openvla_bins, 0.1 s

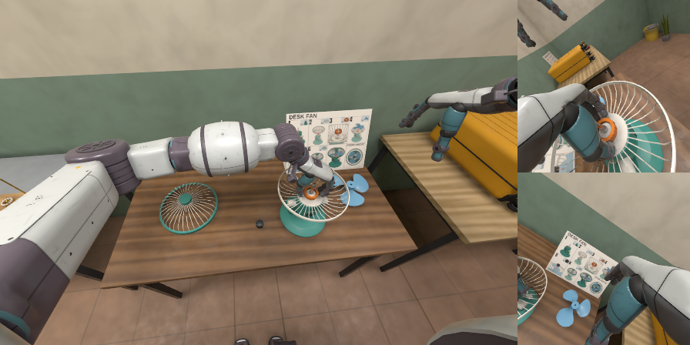R 463 -100 531, 0 64 77, -7 -77 64, 119, tips 21 -14 152, 30 130 154, 6 130 155. L 193 68 678, 0 64 77, -100 6 -6, 56, tips 22 -19 153, 34 -96 154, 9 -96 155. Camera 759, 0 -64 -77

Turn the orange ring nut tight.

128 128 128 128 128 128 255 128 128 128 128 128 128 128 128 128 128 128 128 128 109 105 121 128 128 128 128 128 128 128 128 128
